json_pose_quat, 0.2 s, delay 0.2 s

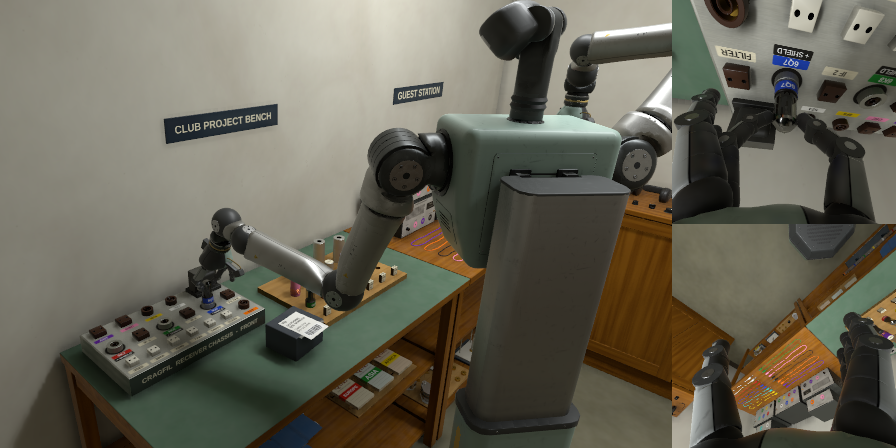R 415 -339 501, 0 0 -100, 0 100 0, 126, tips 0 -75 145, 23 74 147, 0 74 147, -23 74 147. L 435 661 131, 29 29 -91, -73 68 -1, 25, tips 0 23 144, 23 -78 146, 0 -20 146, -23 -84 143. Base. Camera -843 501 845, 91 -14 -38, -14 -99 4
{"right": {"position": [0.415, -0.339, 0.501], "rotation": [0.001, 0.000, -1.000, -0.001], "gripper": 0.126, "thumb": [0.000, -0.075, 0.145], "index": [0.023, 0.074, 0.147], "middle": [0.000, 0.074, 0.147], "ring": [-0.023, 0.074, 0.147]}, "left": {"position": [0.435, 0.661, 0.131], "rotation": [0.193, -0.391, 0.897, 0.076], "gripper": 0.025, "thumb": [0.000, 0.023, 0.144], "index": [0.023, -0.078, 0.146], "middle": [0.000, -0.020, 0.146], "ring": [-0.023, -0.084, 0.143]}, "base": [0.000, 0.000, 0.000]}

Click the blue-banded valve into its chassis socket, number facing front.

{"right": {"position": [0.416, -0.338, 0.500]}, "left": {"position": [0.443, 0.644, 0.166], "gripper": 0.033, "thumb": [0.000, 0.027, 0.144], "index": [0.023, -0.087, 0.141], "middle": [0.000, -0.025, 0.146], "ring": [-0.023, -0.090, 0.139]}}
